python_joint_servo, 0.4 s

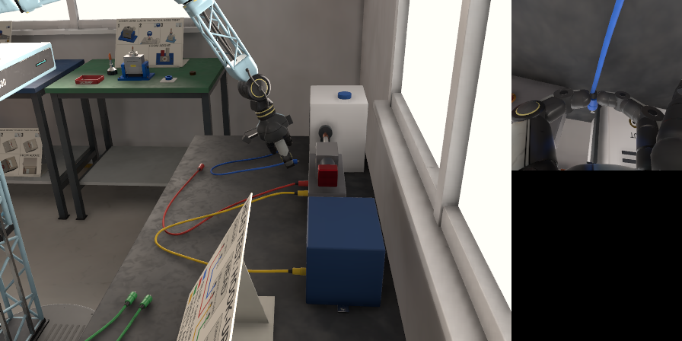R joints -28 72 -8 79 -3 9 -73, 860 292 53, 37 2 -93, -20 98 -6, 7, tips 0 -21 156, 30 124 158, 0 10 159, -30 126 155. Torso joints 770. Camera 910 -1201 749, -9 90 -43, 100 9 -4
arm.servo_j([-0.481, 1.251, -0.142, 1.378, -0.061, 0.158, -1.266])
arm.gripper.move(0.007)
arm.move_thumb(0.000, -0.021, 0.156)
arm.move_index(0.030, 0.124, 0.158)
arm.move_middle(0.000, 0.010, 0.159)
arm.move_ring(-0.030, 0.126, 0.155)
torso.move(0.770)

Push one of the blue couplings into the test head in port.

arm.servo_j([-0.587, 1.296, -0.356, 1.380, 0.071, 0.212, -1.184])
arm.gripper.move(0.000)
arm.move_thumb(0.000, -0.002, 0.146)
arm.move_index(0.030, 0.127, 0.156)
arm.move_middle(0.000, -0.020, 0.138)
arm.move_ring(-0.030, 0.127, 0.155)
